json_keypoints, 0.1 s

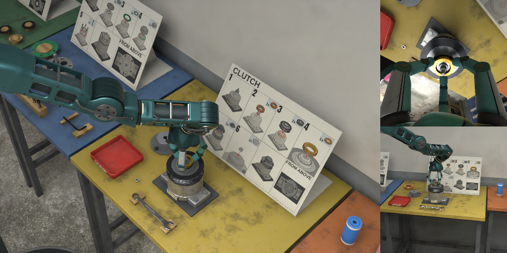R 570 43 964, -1 0 -100, 67 -74 0, 42, tips 0 -30 152, 25 14 152, -25 14 152. Camera 443 -976 2177, 10 69 -72, 99 -14 0
{"arm": {"points": [570.8, 43.2, 1083.6, 549.3, 66.2, 963.8, 590.9, 20.5, 963.4], "thumb": [0.0, -30.0, 152.0], "index": [24.8, 14.3, 151.8], "middle": [-25.0, 14.4, 151.9]}}

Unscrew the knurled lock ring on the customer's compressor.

{"arm": {"points": [570.2, 42.8, 1083.5, 551.6, 68.9, 963.6, 587.4, 17.1, 963.3], "thumb": [0.0, -31.5, 152.0], "index": [25.3, 14.1, 151.6], "middle": [-25.6, 14.2, 151.7]}}
